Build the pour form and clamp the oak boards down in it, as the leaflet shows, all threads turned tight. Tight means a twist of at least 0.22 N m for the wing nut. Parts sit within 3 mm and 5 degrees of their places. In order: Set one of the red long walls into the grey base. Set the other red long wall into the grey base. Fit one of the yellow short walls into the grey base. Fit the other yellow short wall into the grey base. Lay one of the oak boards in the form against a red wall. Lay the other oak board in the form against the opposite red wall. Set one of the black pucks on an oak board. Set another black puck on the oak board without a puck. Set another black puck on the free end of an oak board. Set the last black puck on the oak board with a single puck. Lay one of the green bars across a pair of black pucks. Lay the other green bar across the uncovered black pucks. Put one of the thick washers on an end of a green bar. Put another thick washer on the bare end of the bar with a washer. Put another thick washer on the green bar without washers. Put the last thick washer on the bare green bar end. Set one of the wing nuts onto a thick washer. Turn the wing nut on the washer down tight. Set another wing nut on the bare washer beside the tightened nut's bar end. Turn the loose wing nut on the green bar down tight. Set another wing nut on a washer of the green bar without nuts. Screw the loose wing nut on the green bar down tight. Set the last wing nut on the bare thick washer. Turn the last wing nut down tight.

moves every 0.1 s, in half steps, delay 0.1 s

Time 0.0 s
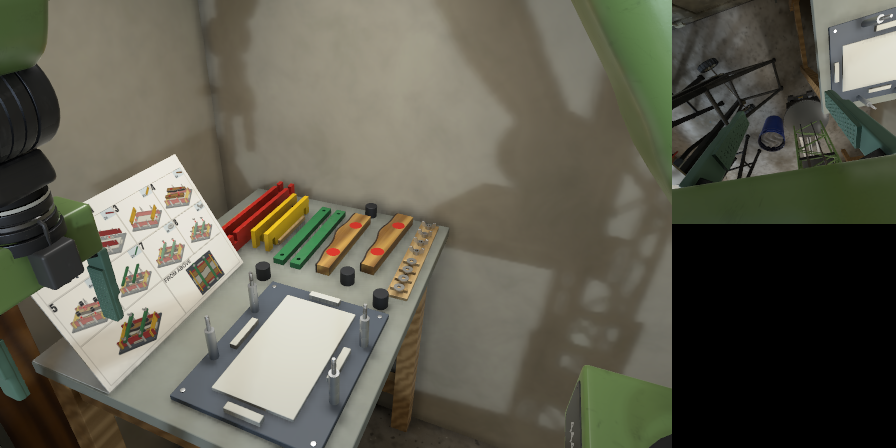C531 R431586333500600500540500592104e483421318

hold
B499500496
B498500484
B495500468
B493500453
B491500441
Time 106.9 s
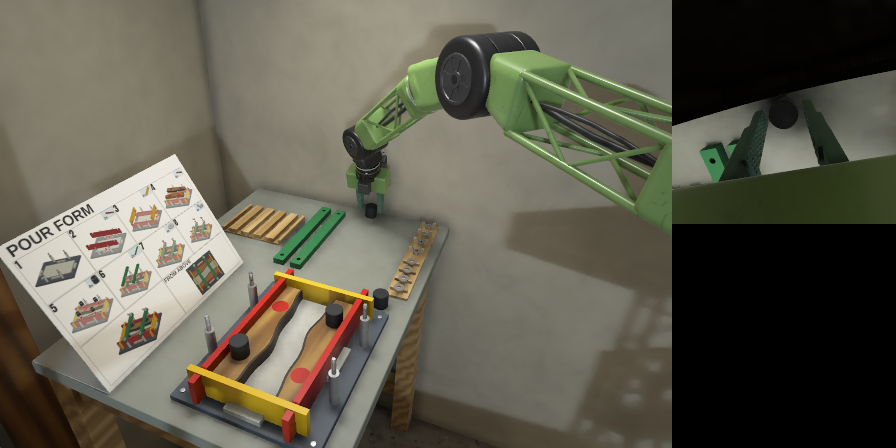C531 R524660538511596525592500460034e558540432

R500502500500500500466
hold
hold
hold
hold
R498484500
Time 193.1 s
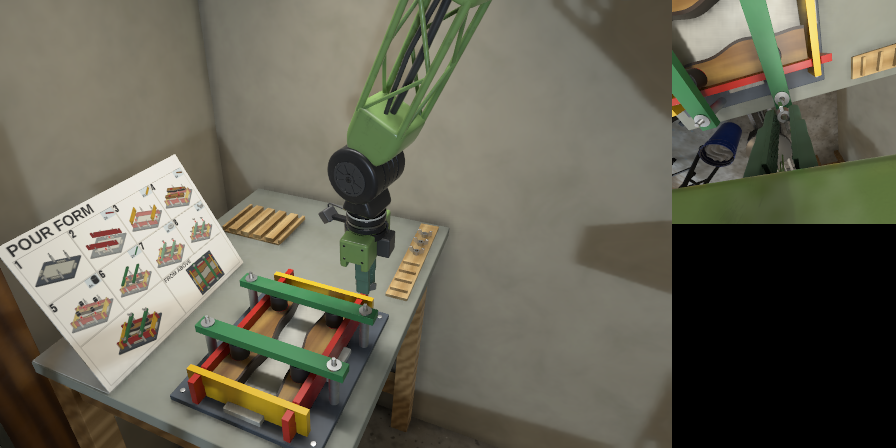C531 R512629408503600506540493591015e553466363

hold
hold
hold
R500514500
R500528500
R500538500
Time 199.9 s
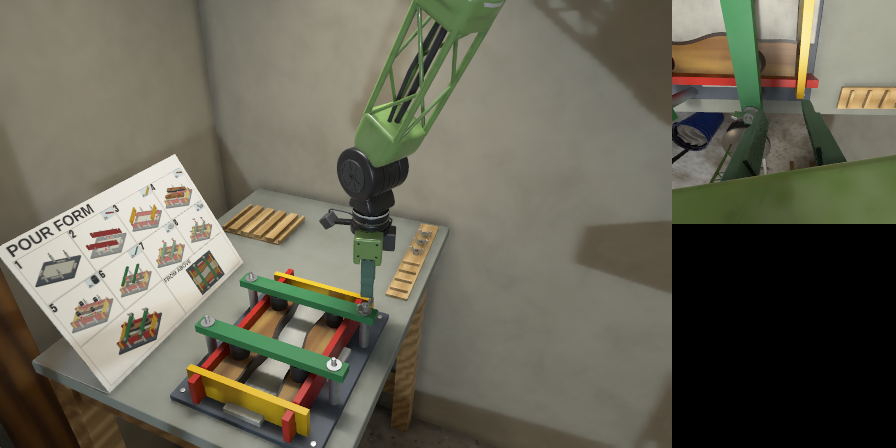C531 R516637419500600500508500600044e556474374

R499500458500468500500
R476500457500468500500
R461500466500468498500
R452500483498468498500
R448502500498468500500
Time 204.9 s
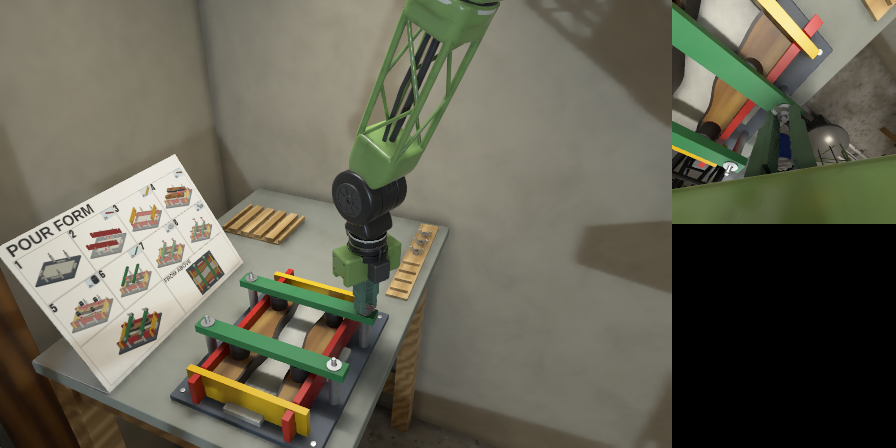C531 R512641408500600500589500545014e550476369

R500500500500546500500
R500500500500538500500
R500500500500528500500
R500500500500498500500
hold
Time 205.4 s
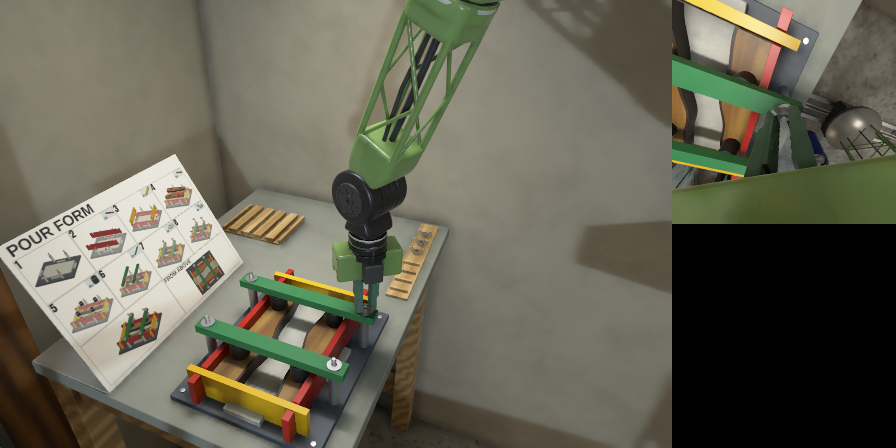C531 R512641408500600500597500525014e550476369

hold
hold
hold
R500500500500498500514
hold
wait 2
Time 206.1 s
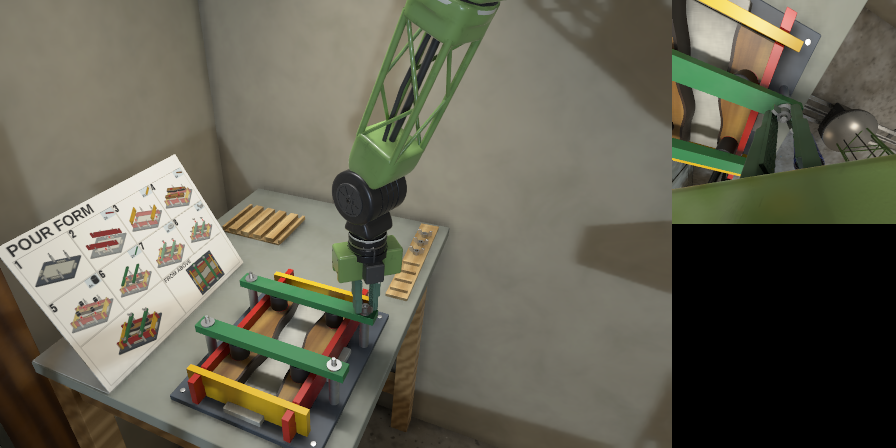C531 R512641408500600500597500526028e550476369

hold
hold
R500484500
R500466500
R504442504500498500500
R508430515500496500500
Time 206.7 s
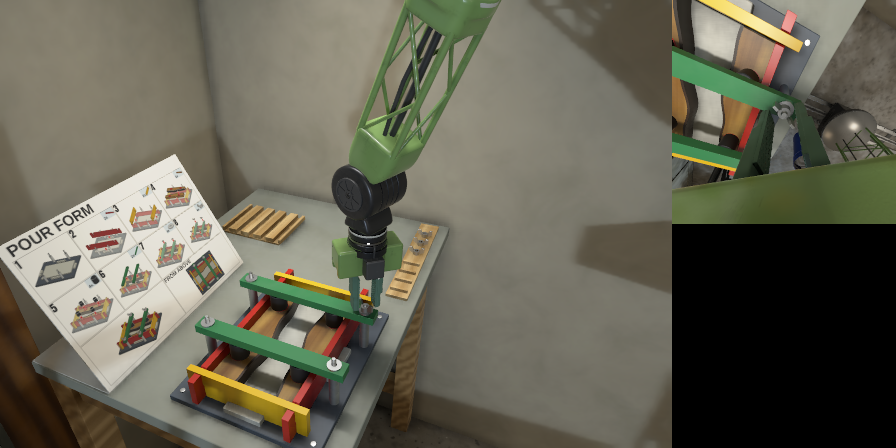C531 R512636408500600500596500526028e553471367

R520436542500490500500
R531454570500482500503
R539486589500476500500
R540508595500476500500
R542522595500476500500
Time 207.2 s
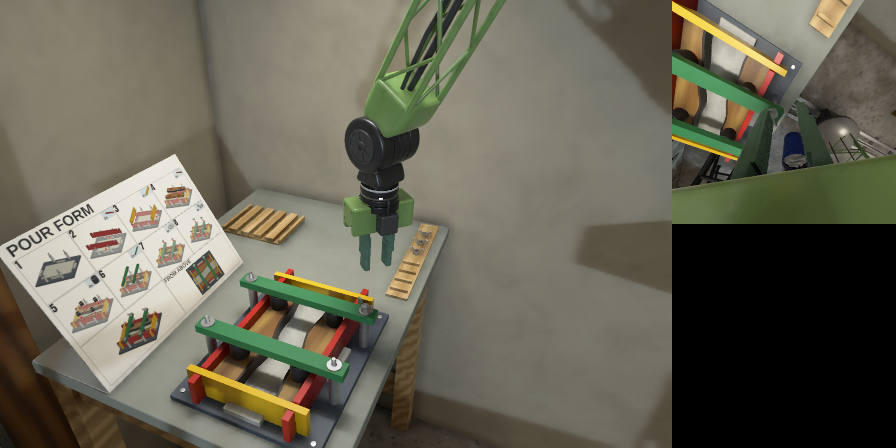C531 R519625424500600500592500540031e563468375

R542526595500476500500
R544526595500474500500
R542524595500474500500
R542524595502476500500
R542524595502476500500
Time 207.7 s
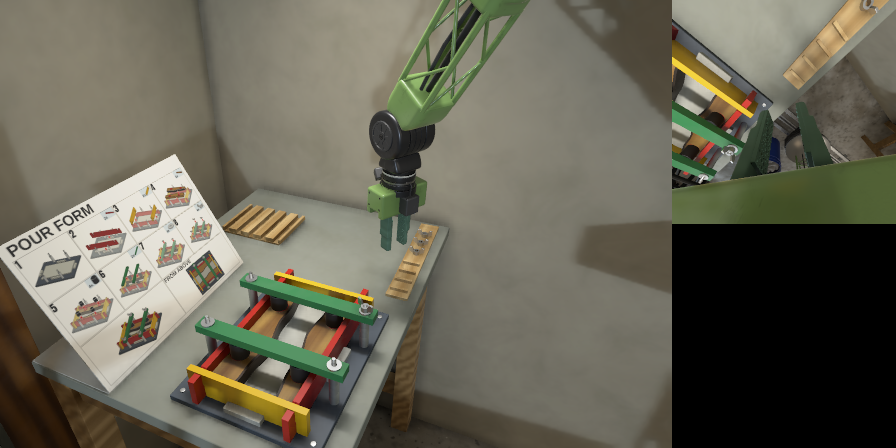C531 R531632449500600499580500560031e572480390

R542524595502476500500
R542524595500476500500
R542524595500476500500
R544524595502476500500
R542524595502476500500
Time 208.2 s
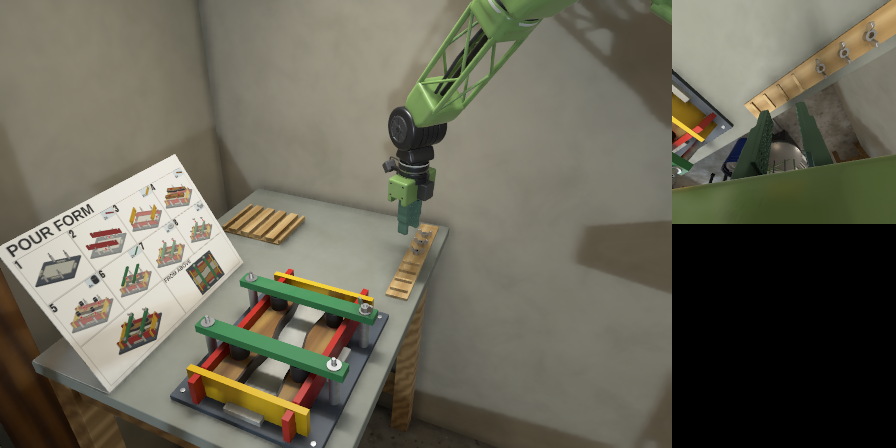C531 R542638474500600499565500576031e582495404

R542524593502476500500
R542526595502474500500
R542526593500476500500
R537536582500480500500
R529546566502482500500
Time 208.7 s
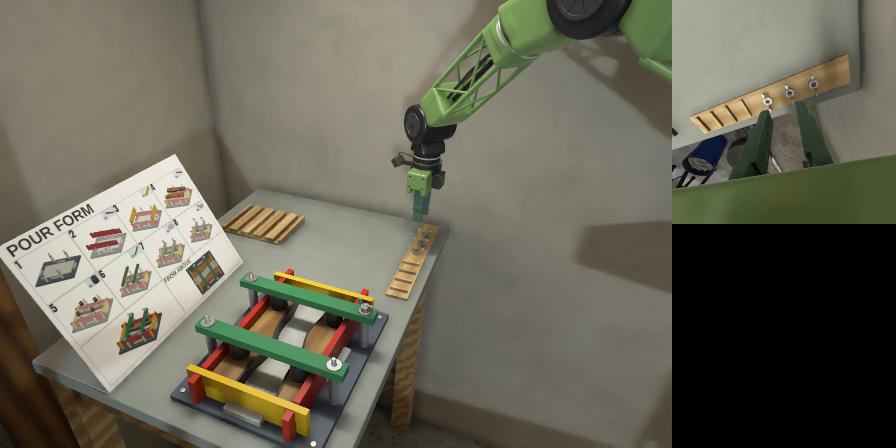C531 R554646501500600499544501590031e591514416

R516546540
R506536517502496500500
R500520504
R500508500
hold
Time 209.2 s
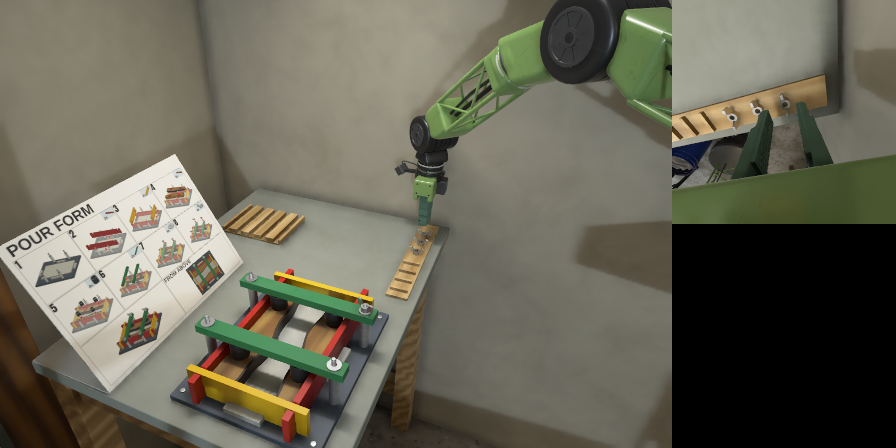C531 R556654507500600500540500592031e592523419

hold
hold
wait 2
R502512498500498500493
R506526497
R506536497500498500500
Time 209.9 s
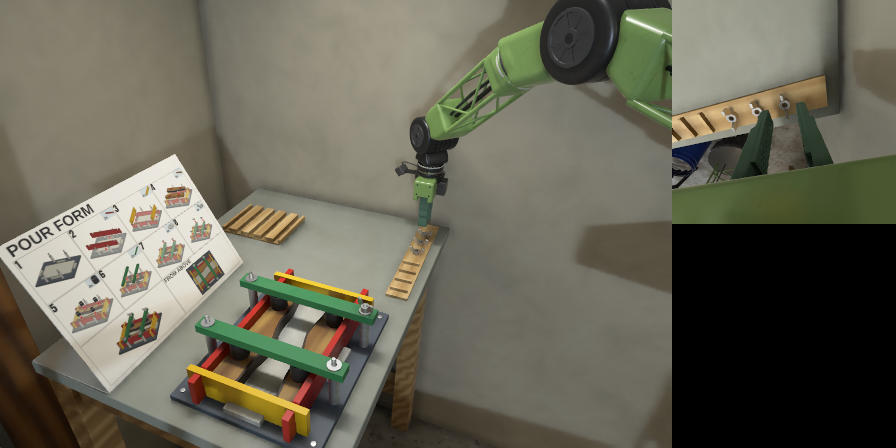C531 R557655506500600500539500592024e592525419

R504536498500498500500
R500534500
R500530500
R500518498
hold
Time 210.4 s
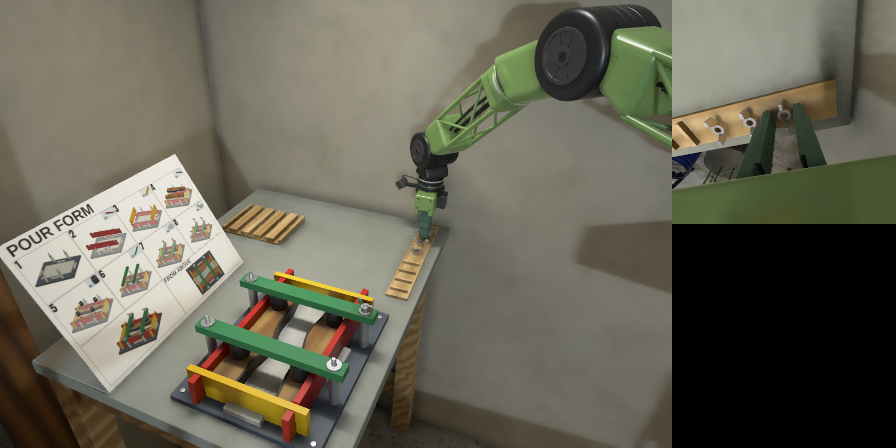C531 R557664506500600500538500592024e592530421

hold
R500500500500500500476
hold
hold
hold
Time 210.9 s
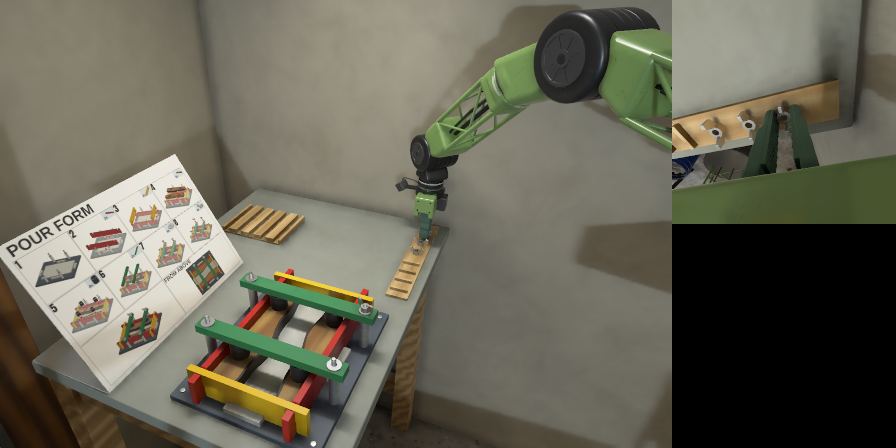C531 R557664506500600500538500592015e592530421

hold
hold
R498484500
R496466498
R485444490
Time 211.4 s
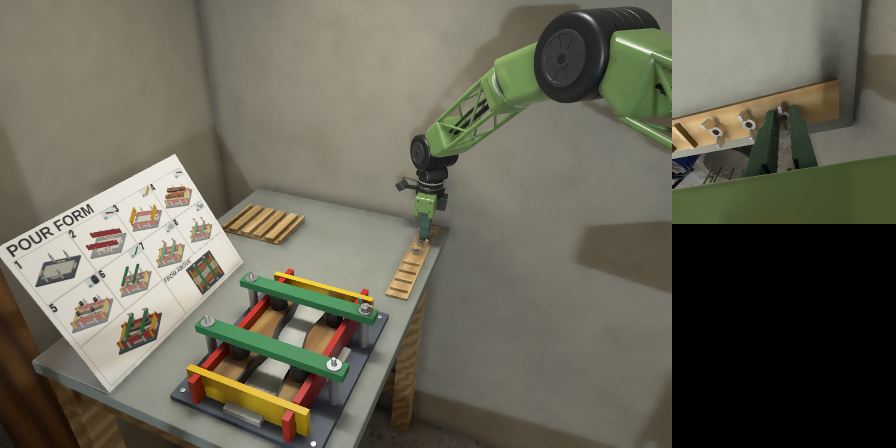C531 R557661506500600500538500592015e592527420

R470434477
R446438462
R429454446
R418470441
R416474439
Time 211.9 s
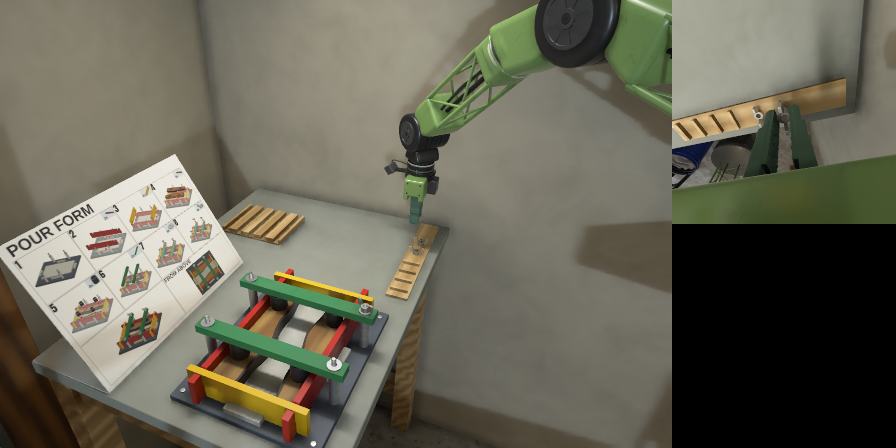C531 R542647495500600501538499592015e583514412

R416474439
R416476439
R416476439498502500500
R414474438
R416476439
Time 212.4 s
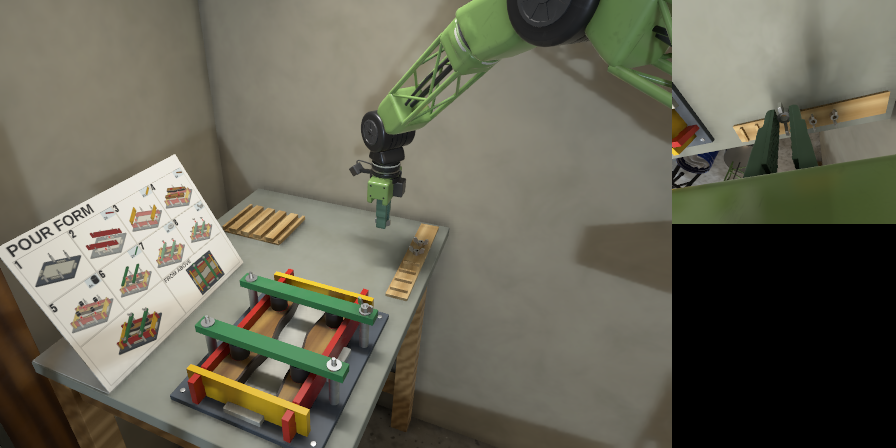C531 R522641480500600500539500592015e568506401

R416478439
R416476437
R416476439
R416476439
R416476439
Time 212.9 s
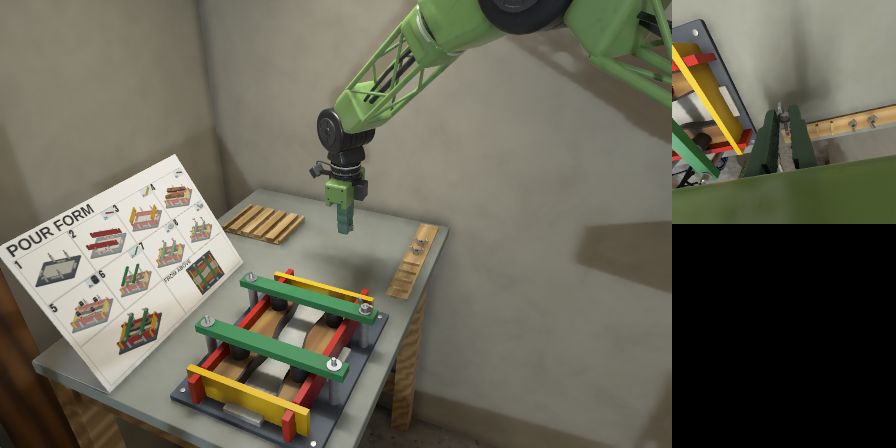C531 R498634462500600500539500592015e555502390

R416476439
R416474439500502502500
R416476439
R416474439
R416476439
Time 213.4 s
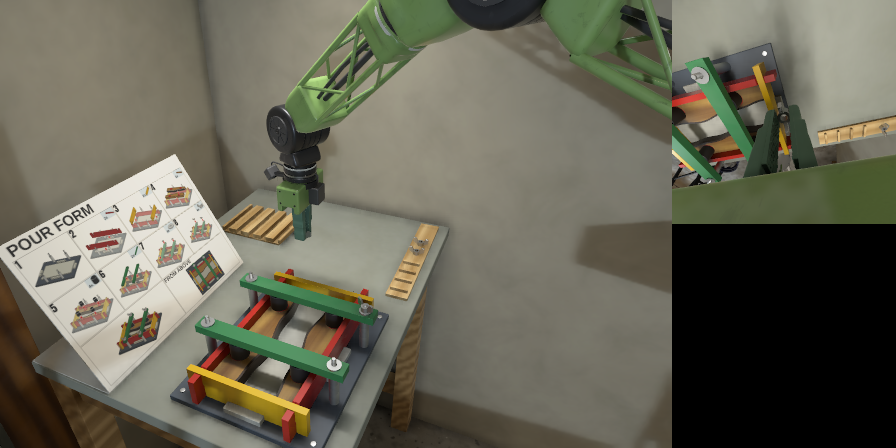C531 R477628447500600500540500592015e543499378

R416478439
R422490443
R433506453
R459524469
R483532486
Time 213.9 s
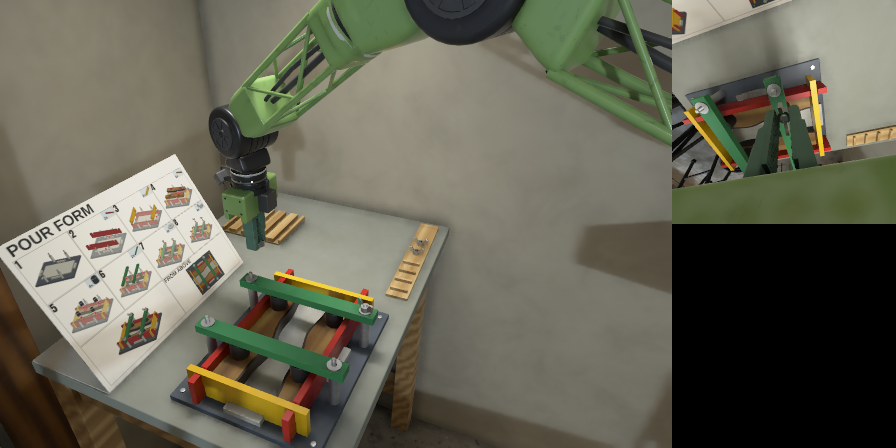C531 R457626433500600500540500592015e532503369

R496522498
hold
hold
hold
hold
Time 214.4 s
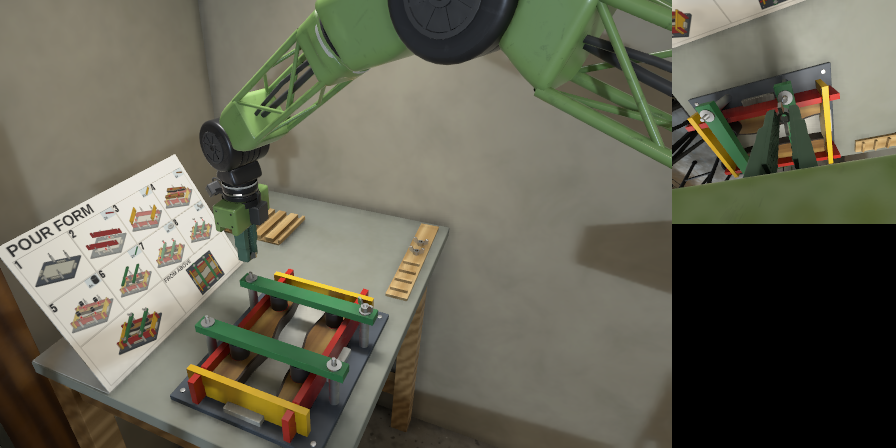C531 R456630432500600500540500592015e531505369

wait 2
R500514500
R500528502
R500538502
R500538502
R500530500
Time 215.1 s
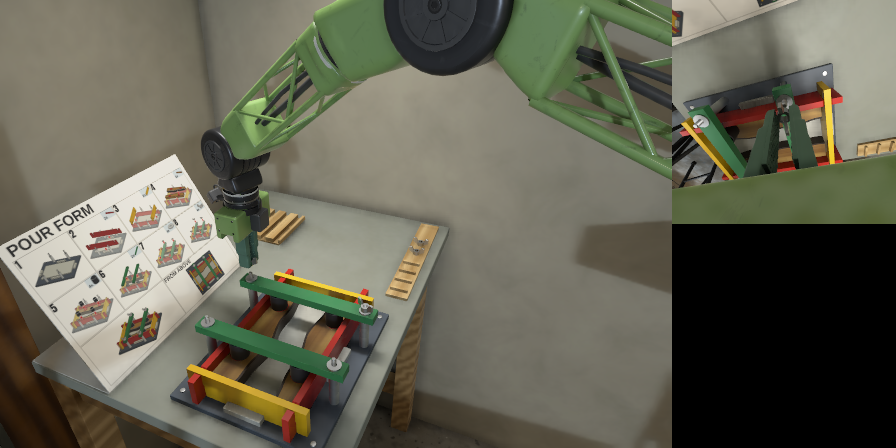C531 R456636432500600500540500592015e530510370

R500518500
R500508500
hold
hold
hold
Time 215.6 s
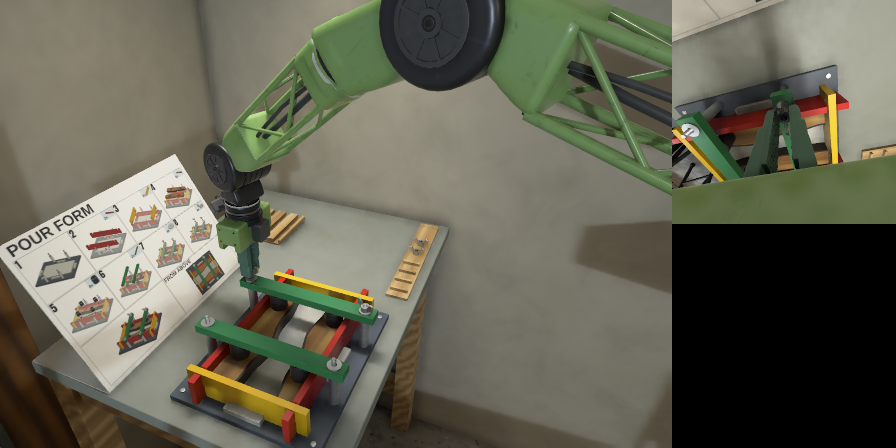C531 R456639432500600500540500592015e530512370

R500504500
R500510500500506500500
R500510500500536500500
R500504500500566500500
R500502500500582500500
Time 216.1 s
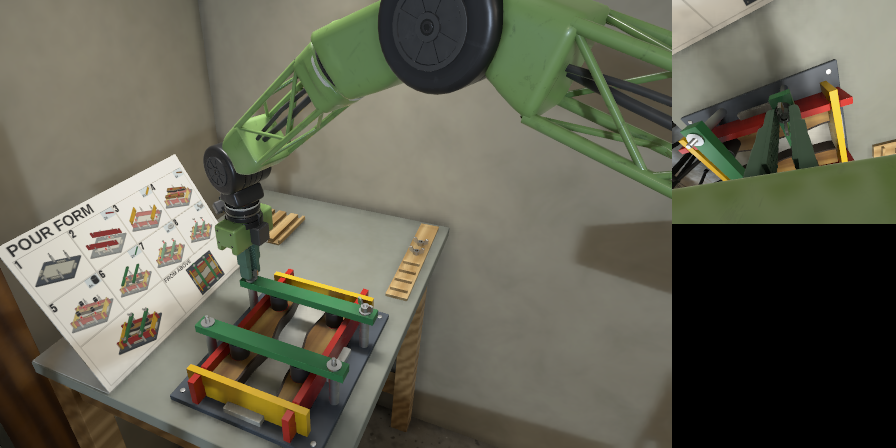C531 R456640432500600500567500574015e530512370

R500502500500586500500
R500502500500586500500
R500502500500584500500
R500502500500584500500
R500502500498586500500
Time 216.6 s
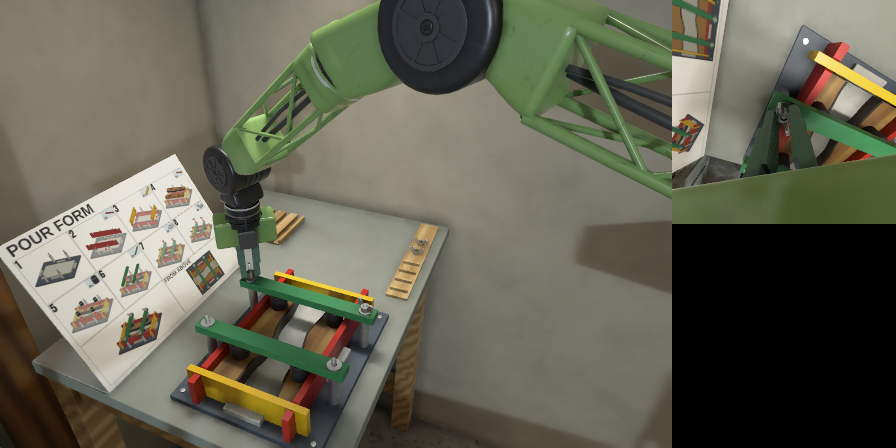C531 R456641432500600500599500513015e530512370

R500502500498586500500
R500502500500580500529
R500502500500550500500
R500502500500520500500
hold
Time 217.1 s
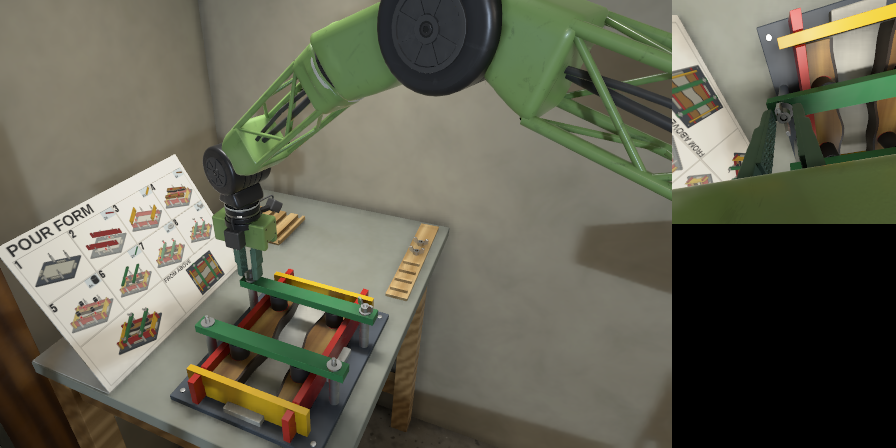C531 R456641433500600500592500460036e530513370

hold
hold
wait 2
R509486495
R519474496500496500500
R525476515500486500500
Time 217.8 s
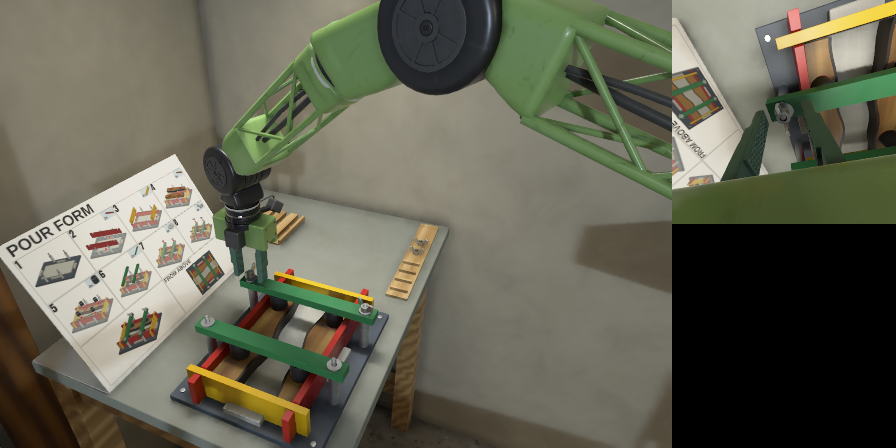C531 R458638432500600500592500461044e531509370

R526492535500476500500
R535504528500470500500
R544500507500468500500
R536496484500468500500
R522500468500468500500
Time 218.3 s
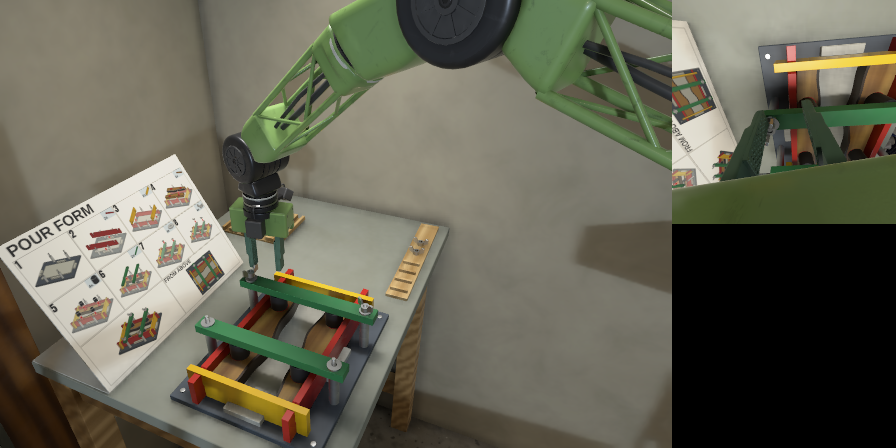C531 R467637435500600500599500486044e536504373

R505500458500466500500
R494500459500466498500
R475500471500468498500
R457500489498468500500
R454500513498468500500
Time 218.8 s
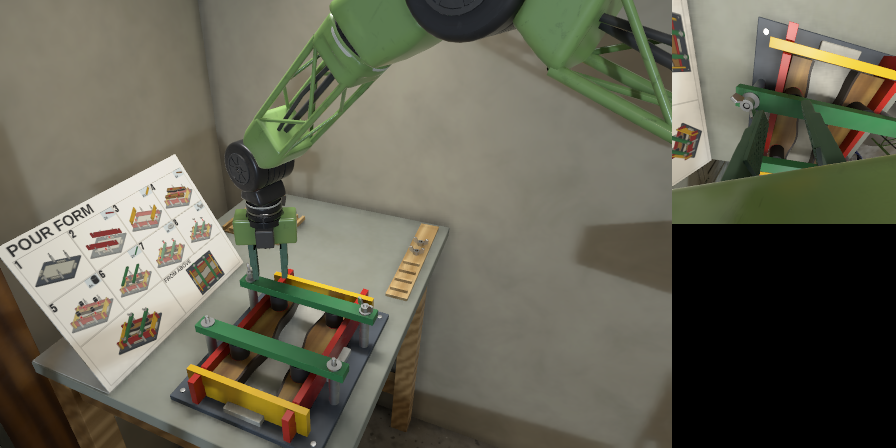C531 R465637428500600500599500513043e533502369

R464502534500468500500
R473500549500468502500
R482500552500468502500
R505502551500470500500
R524502541502470500500
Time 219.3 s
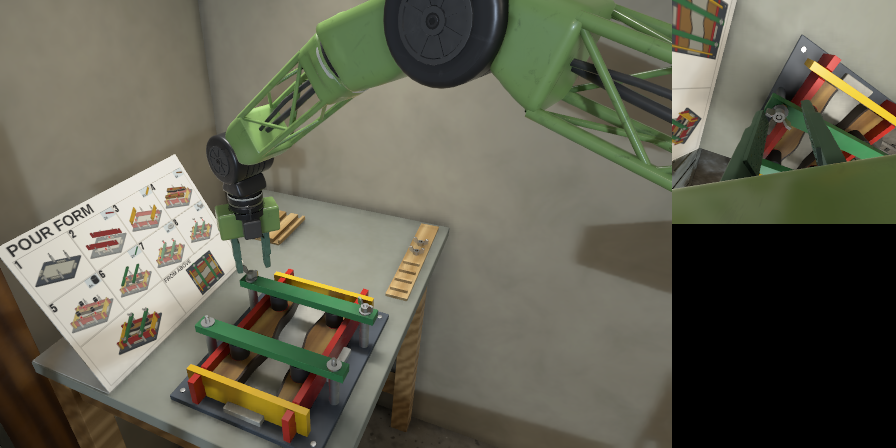C531 R457637438500600499591500542044e532514373

R536500520502468500500
R540498500500468500500
R536498482500468500500
R527500471500468500500
R506500462500468500500
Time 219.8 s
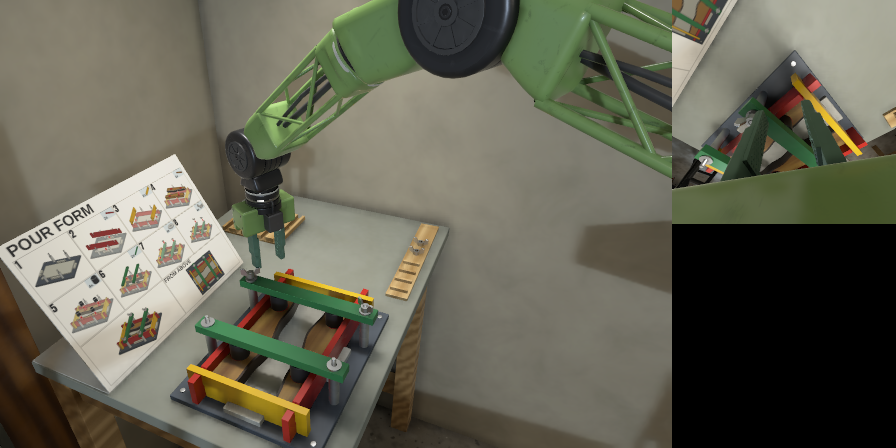C531 R466637439500600500575500566044e536506374

R484500462500468500500
R463500474500468500500
R450498493500468500500
R449500511500468500500
R451502523500468500500
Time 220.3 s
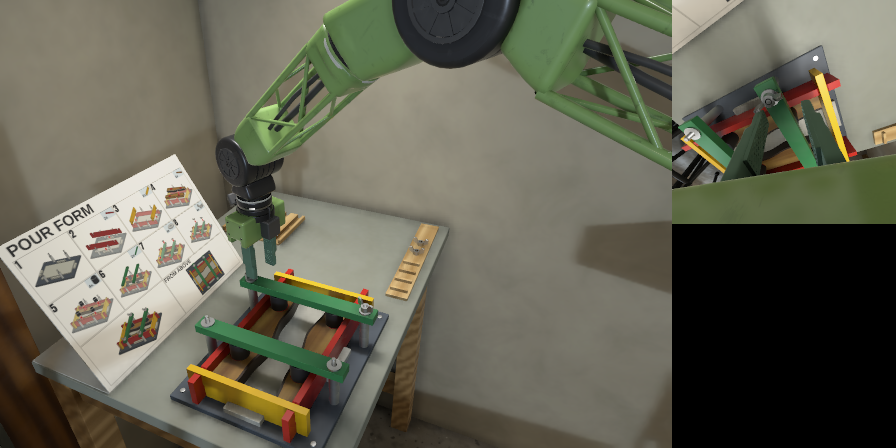C531 R458637434500600500550500587044e531510371

R464500536500468500500
R483502544500470500500
R507500543500470502500
R525500533500468502500
R534500520502468500500
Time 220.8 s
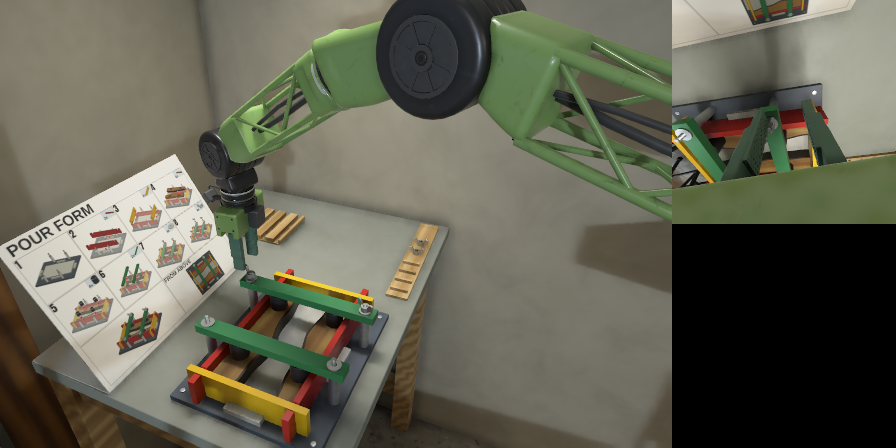C531 R454637442500600499525501597044e531519375

R538500504502468500500
R532500481500468500500
R524498466500468500500
R499498458500468500500
R479500455500468498500
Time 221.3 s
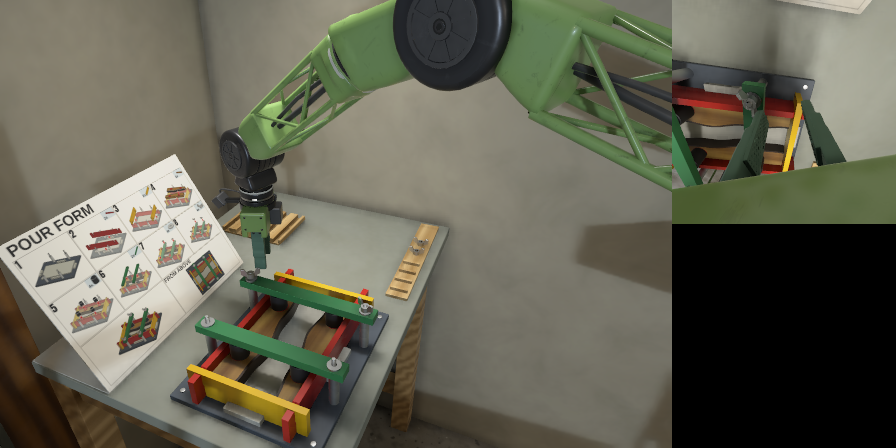C531 R462637440500600500496500600043e533510374

R461500468500468498500
R452500483500468500500
R448500500500468500500
R450502513500468500500
R467502531498468500500
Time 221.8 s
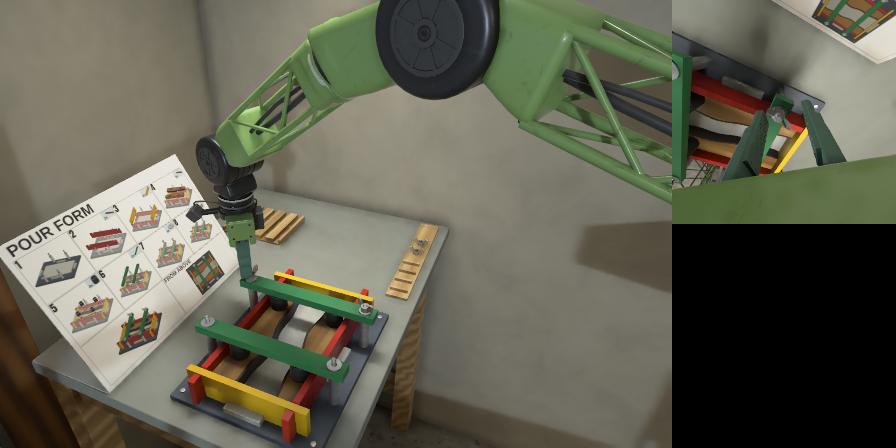C531 R451637435501600500467500594044e527518370

R488500541500470502500
R508500539500470502500
R525500527500468500500
R537500514500468500500
R540500500502468500500
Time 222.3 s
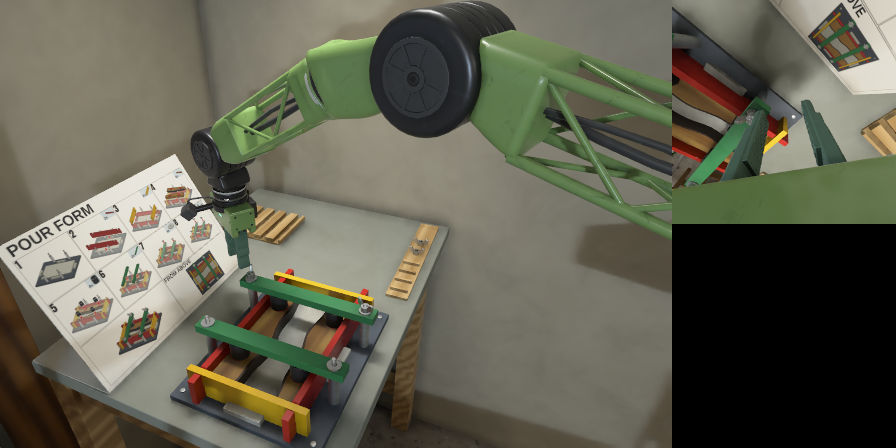C531 R451637443500600500441501581044e530522374

R533498477502468500500
R521498458500468500500
R499500452498468500500
R479498455500470500500
R462502464500482500500
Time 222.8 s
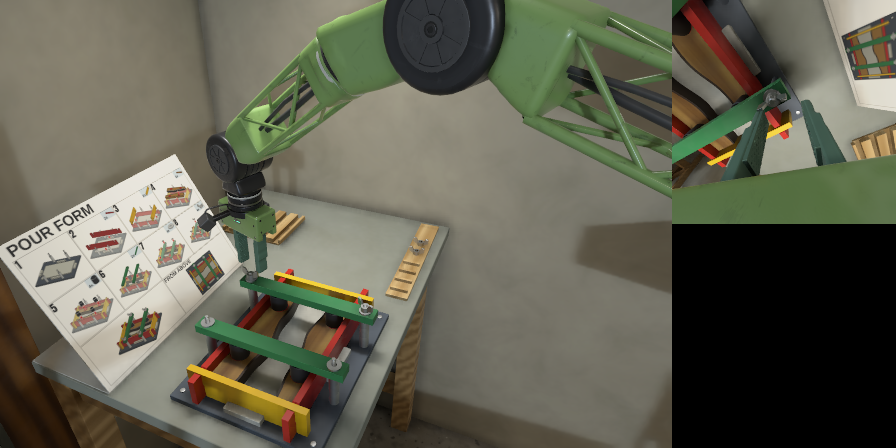C531 R455637434500600500418499558044e530512370

R463500472
R499504492
R535506508500500500500
R539514510
R517524506
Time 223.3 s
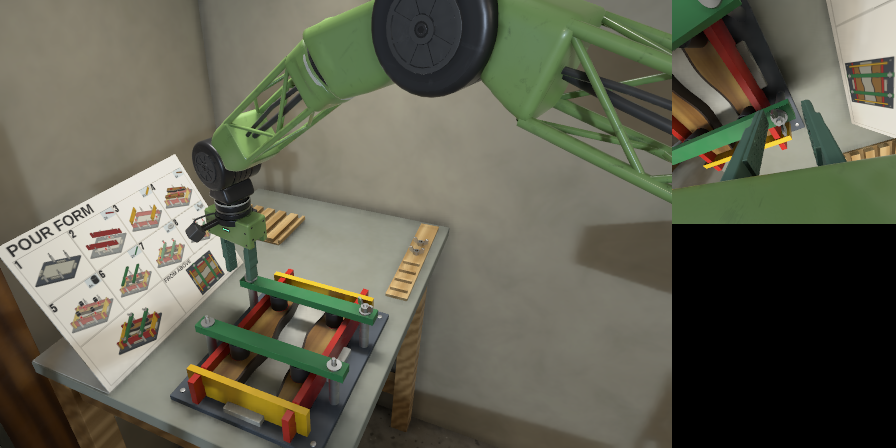C531 R456638432500600500417500555044e530511370

R502522502
hold
hold
R500500500500500500460
R500500500500500500460
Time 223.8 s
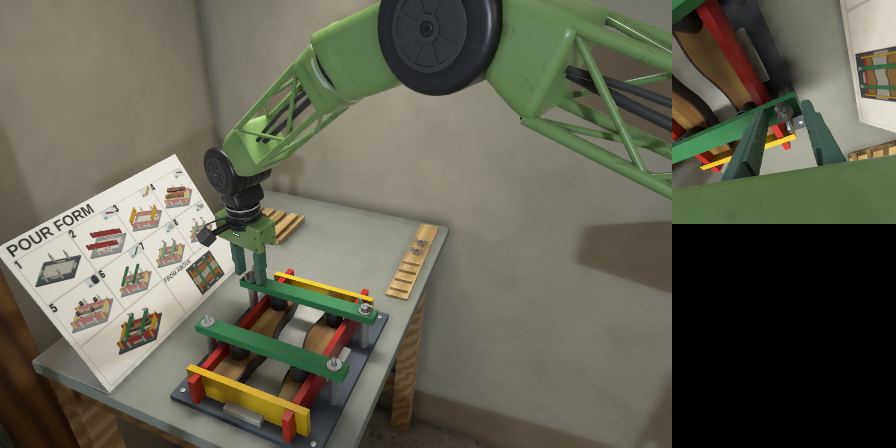C531 R456641432500600500417500555043e529513370

R500500500500500500460
hold
hold
hold
hold
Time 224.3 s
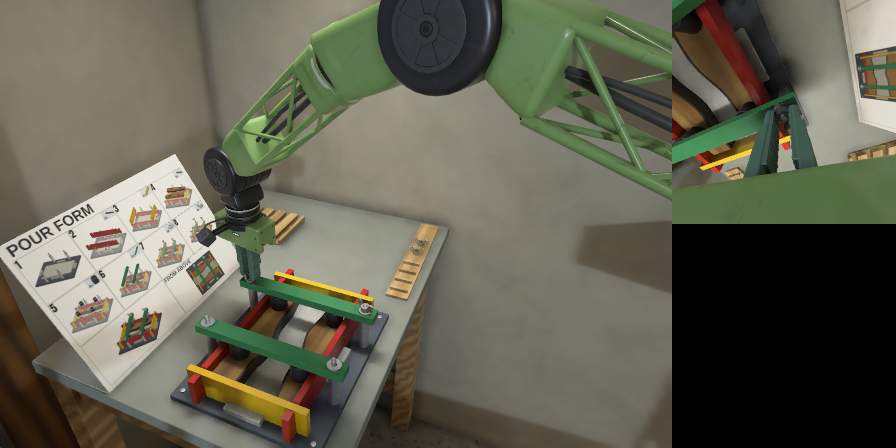C531 R456641432500600500417500555014e529513370

hold
R500500500498534500500
R500500500498568500500
R500500500500582500500
R500500500500582500500
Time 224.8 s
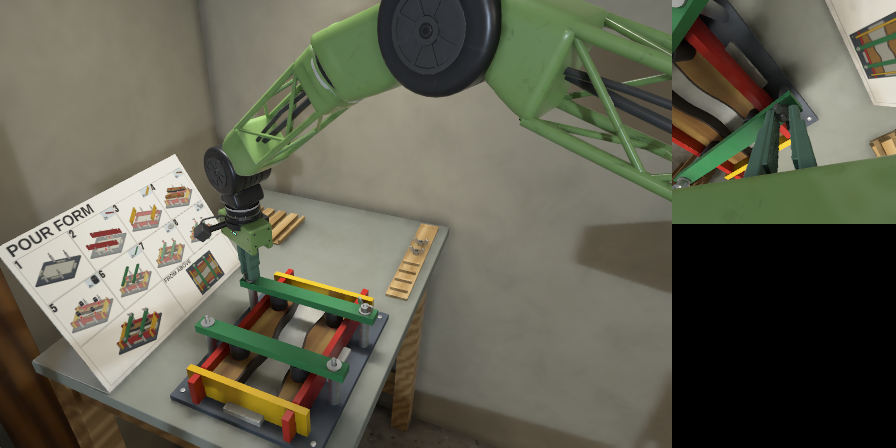C531 R456641432500600500444500583014e530513370

R500500500500582500500
R500500500500584500500
R500500500500584500500
R500500500500582500500
R500500500500582500500
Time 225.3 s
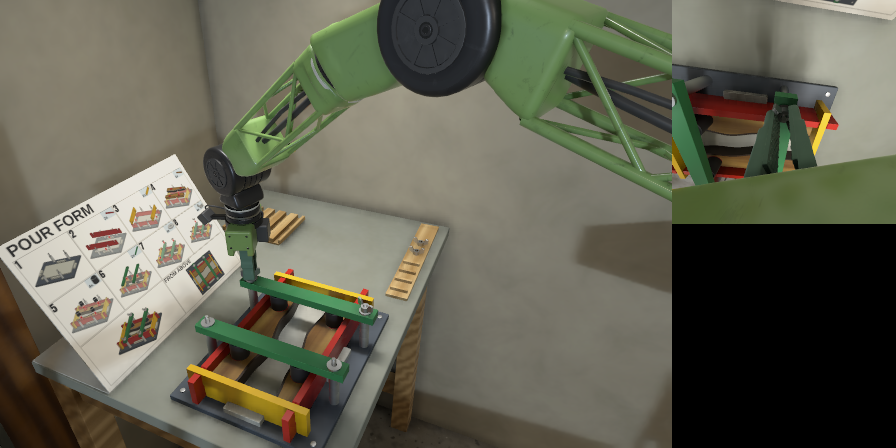C531 R456641432500600500524500597014e529513370

R500500500500582500500
R500500500500578500500
R500500500500570500500
R500500500500560500500
R500500498500552500500
